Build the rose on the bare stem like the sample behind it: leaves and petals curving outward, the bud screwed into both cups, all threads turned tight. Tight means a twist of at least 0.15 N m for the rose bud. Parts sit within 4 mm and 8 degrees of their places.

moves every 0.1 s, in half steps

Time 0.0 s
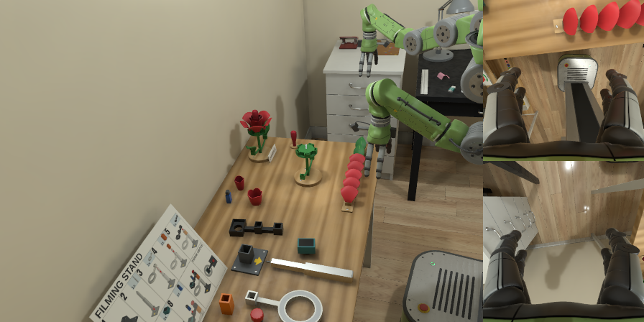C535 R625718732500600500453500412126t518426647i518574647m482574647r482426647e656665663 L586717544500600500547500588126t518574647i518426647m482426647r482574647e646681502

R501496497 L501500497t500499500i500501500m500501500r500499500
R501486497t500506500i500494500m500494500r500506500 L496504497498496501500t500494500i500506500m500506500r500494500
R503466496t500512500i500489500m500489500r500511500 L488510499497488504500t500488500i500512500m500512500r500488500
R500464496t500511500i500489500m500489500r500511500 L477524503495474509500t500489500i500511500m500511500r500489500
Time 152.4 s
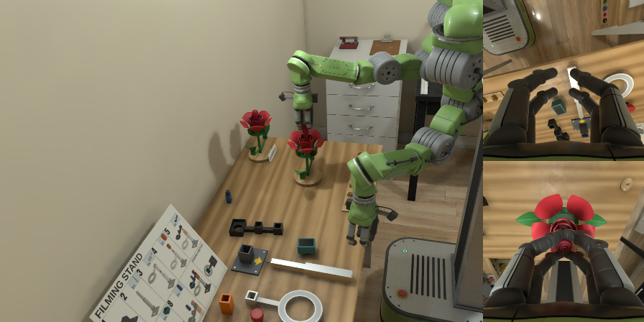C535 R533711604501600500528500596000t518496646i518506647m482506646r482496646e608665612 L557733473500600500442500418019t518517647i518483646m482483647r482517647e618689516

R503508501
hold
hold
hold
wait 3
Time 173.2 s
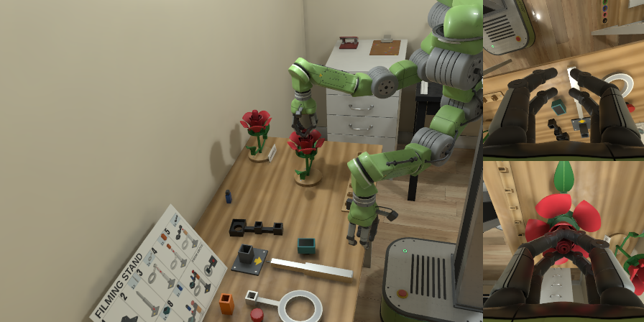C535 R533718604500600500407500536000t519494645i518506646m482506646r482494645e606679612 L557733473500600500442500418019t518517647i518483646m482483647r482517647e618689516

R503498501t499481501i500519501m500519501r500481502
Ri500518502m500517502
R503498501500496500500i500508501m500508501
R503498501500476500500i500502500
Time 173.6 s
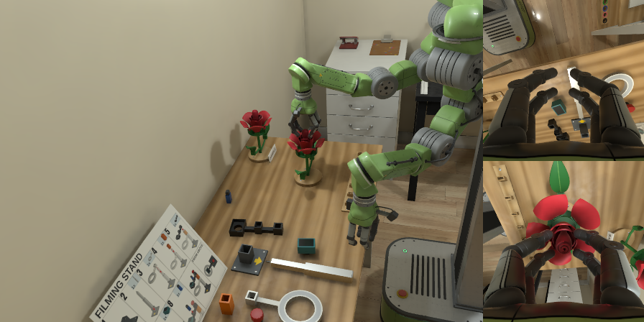C535 R533717604500600500409500541033t518476646i518525647m482524647r482477647e606679612 L557733473500600500442500418019t518517647i518483646m482483647r482517647e618689516

R503498501500450500500
R503500501500422500500
R503500501500398500500
R503498503500386500500
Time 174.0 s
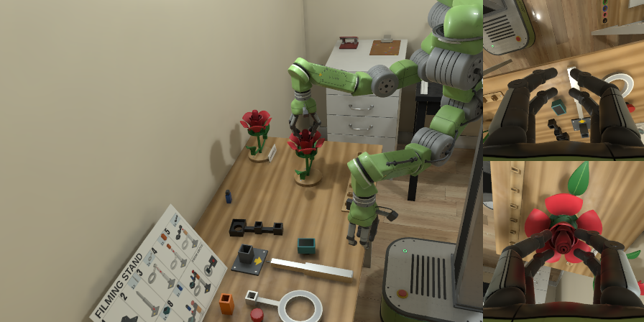C535 R533718604500600500401500489033t518476647i518525647m482525647r482476647e606677612 L557733473500600500442500418019t518517647i518483646m482483647r482517647e618689516

R504498501500386500500
R503498501500386500500
R503498501500386500500
R503498501500384500500
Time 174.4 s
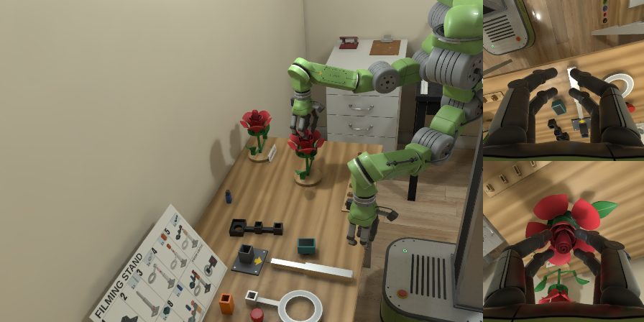C535 R533717604501600500442500419033t518476647i518525647m482525647r482476647e607674612 L557733473500600500442500418019t518517647i518483646m482483647r482517647e618689516

R503498501500384500500
R503498501500384500500
R504498501500386500500
R504500501500384500500
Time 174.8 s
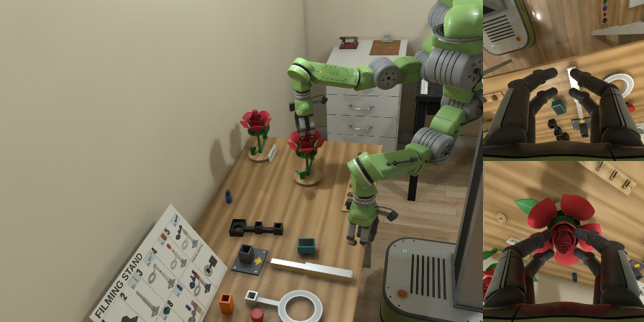C535 R533717604501600500522500402033t518476647i518525647m482525647r482476647e608670612 L557733473500600500442500418019t518517647i518483646m482483647r482517647e618689516

R503500501500384500500
R503498501500384500500
R503496501498386501500
R503498497500386500500e504474499 Le500502500
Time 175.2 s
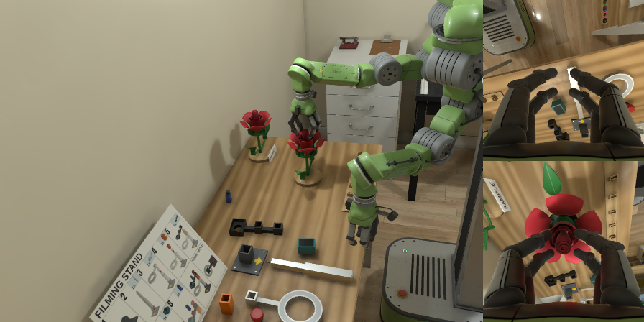C535 R533718604501600500588500452033t518476647i518525647m482525647r482476647e609666612 L557733473500600500442500418019t518517647i518483646m482483647r482517647e618689516

R504498492500386500500e501486497
R507498489500384500500
R510500492500384500500e508504498
R513498496498384501500e510502499
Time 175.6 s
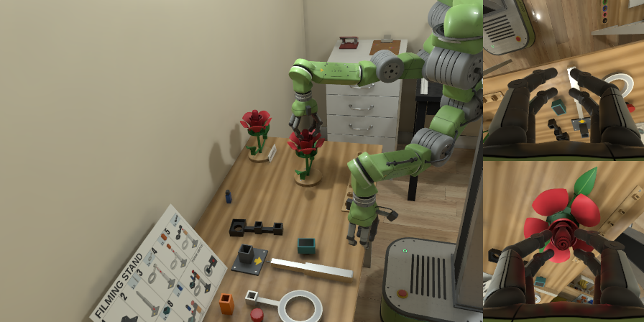C535 R534718602500600501594499533033t518476647i518525647m482525647r482476647e610664612 L557733472500600500442500418019t518517647i518483646m482483647r482517647e618690516

R516498499498388501500t500503500i500497500m500497500r500503500e513506500 Le503492503
R517498501500408500500t500508500i500491500m500491500r500505500e513504502
R517500501500434500500t500510500i500495500m500494500r500506500
R511498501500464500500t500505500i500495500m500494500r500506500
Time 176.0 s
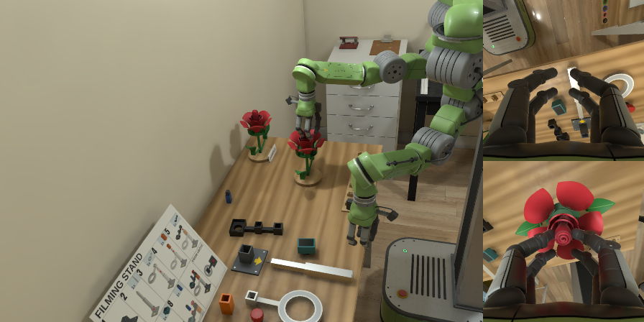C535 R536717602500600500553500585023t518481647i518520647m482519647r482480647e613665612 L557733473500600500442500418019t518517647i518483646m482483647r482517647e618689516

Rt500498500i500499500m500495500r500506500
Rt500506498i500492498m500493498r500506498
Rt500515494i500480492m500482492r500517493
Rt500523490i500470485m500474486r500525486
